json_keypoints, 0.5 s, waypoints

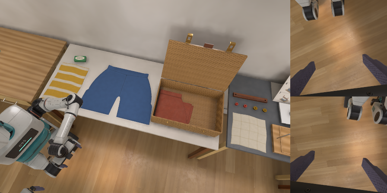R 373 -232 119, 0 0 -100, 0 100 0, 128. L 429 94 181, 0 0 -100, 0 100 0, 128. Base. Camera 888 185 1412, -20 39 -90, 86 51 3
{"right": {"points": [372.9, -232.6, 239.0, 373.2, -306.5, 119.0, 373.2, -158.5, 119.0]}, "left": {"points": [428.8, 94.1, 301.3, 429.1, 168.0, 181.2, 429.2, 20.0, 181.3]}, "base": [0.0, 0.0, 0.000]}

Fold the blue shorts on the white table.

{"right": {"points": [374.1, -232.5, 238.5, 374.1, -306.5, 118.4, 374.1, -158.5, 118.5]}, "left": {"points": [430.4, 93.4, 300.3, 430.4, 167.4, 180.2, 430.5, 19.4, 180.3]}, "base": [-20.4, 0.0, 0.024]}
